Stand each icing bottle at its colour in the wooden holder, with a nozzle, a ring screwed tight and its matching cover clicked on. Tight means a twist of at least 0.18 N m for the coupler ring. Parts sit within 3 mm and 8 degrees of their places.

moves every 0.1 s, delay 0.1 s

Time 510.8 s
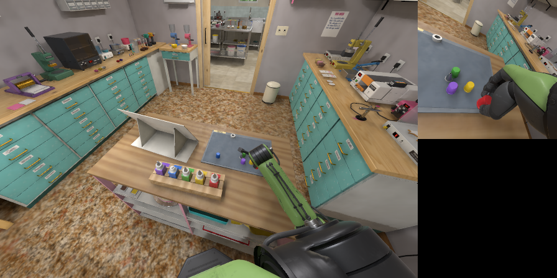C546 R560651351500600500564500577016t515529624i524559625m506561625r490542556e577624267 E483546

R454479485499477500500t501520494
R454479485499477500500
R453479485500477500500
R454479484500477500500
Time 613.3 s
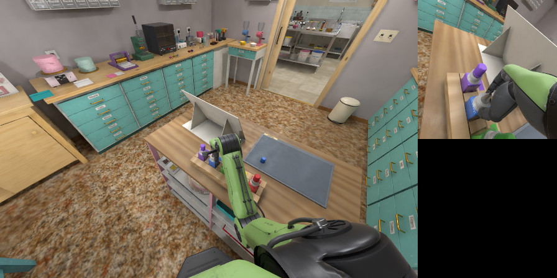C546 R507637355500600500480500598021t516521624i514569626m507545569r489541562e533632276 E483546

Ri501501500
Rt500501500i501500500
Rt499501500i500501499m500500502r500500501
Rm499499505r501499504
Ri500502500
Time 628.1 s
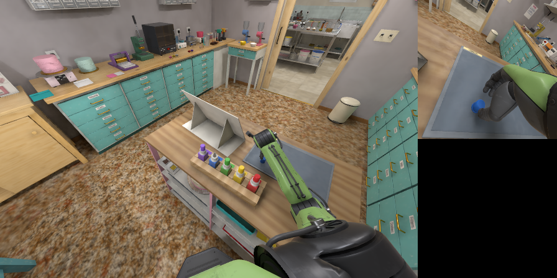C546 R576648363500600500585501553036t515521624i524573625m506572625r490540566e577619281 E483546

R500500500
R500507501500497500500
R500517501500494500500
R500521500500494500500
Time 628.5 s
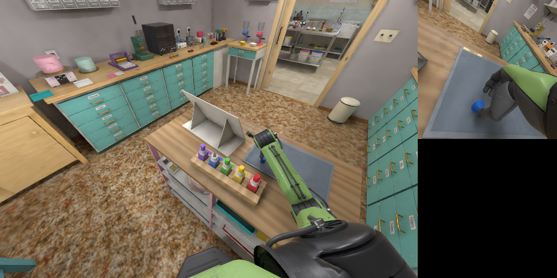C546 R576649363500600500584500554036t515521624i524573625m506572625r490540566e578619281 E483546

R500518499501495500500
R500511500501497500500
R499504500
hold
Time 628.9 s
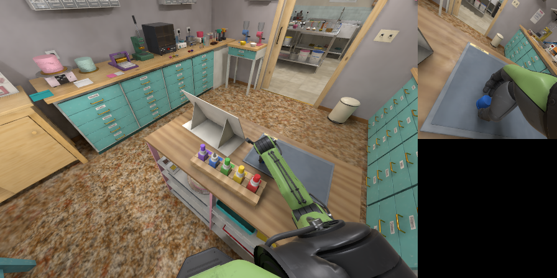C546 R576657363500600500580500560036t515521624i524573625m506572625r490540566e578620277 E483546

hold
Rt500502500i500498500m500498500
R500500500t500505500i500495500m500495500
Rt500505500i500495500m500495500
Rt500505500i500495500m500495500
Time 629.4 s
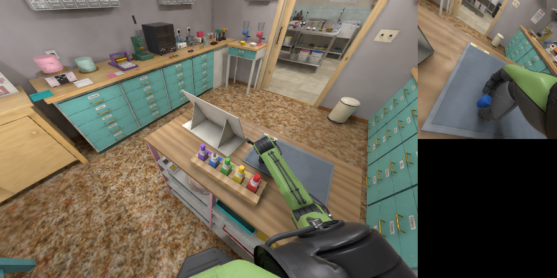C546 R576657363500600500580500560033t515523624i524571625m506570625r490540566e578621277 E483546

Rt500504500i500495500m500495500
Rt500504500i500495500m500495500
Rt500504500i500495500m500495500
Rt500499500i500495500m500499500
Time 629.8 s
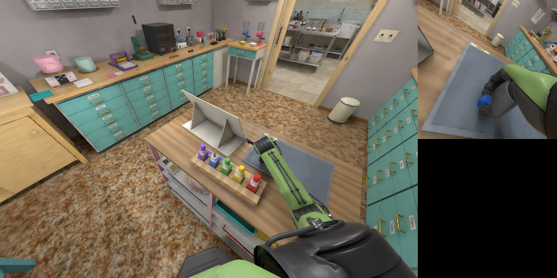C546 R576657363500600500580500560021t515528625i524564625m506564626r490540566e578621277 E483546

Rt500499500i500495500
Rt500503499i500499500m500498499
Rt501513497i499497499m500494498r500500499
Rt501517496i499496498m500492497r500500497
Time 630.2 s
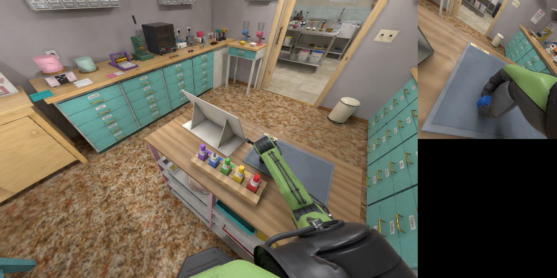C546 R576657363500600500580500560020t515527625i524560626m506563626r490540566e578621277 E483546

Rt501515496i499494498
Rt501515496i499493498m500492497r500500497
Rr500500497
Ri498493497m500491496
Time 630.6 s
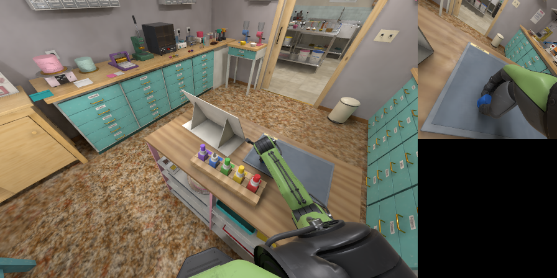C546 R576657363500600500580500560017t516530624i524561626m506563626r490540563e578621277 E483546

Rt501516495r500500497
Rr500501497
R500492500500502500500t501517495i499493498
R499481500500505500500r500501498
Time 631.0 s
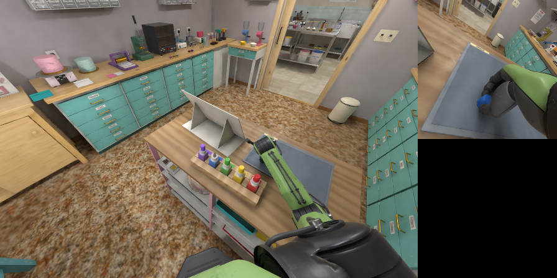C546 R576657363500600500580500560017t516530624i523561625m506563625r490541559e578621277 E483546

R495471497500505500500i499492498r500501498
R490465493499504500500t501518494m499490496
R480465486499498500500t501519494r500501499
R470470480500490500500t501520494i498491497m499489496
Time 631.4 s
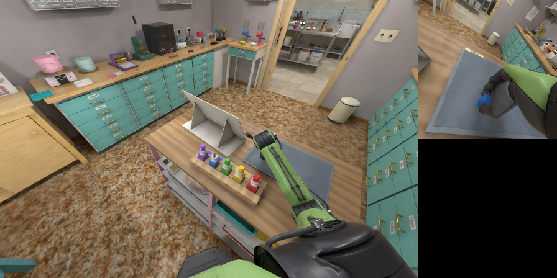C546 R574646362500600500583500555017t516530624i524561625m506563625r490542556e578619280 E483546

R463474478500484500500
R460475479499481500500
R459477483500478500500
R460478487501475499500
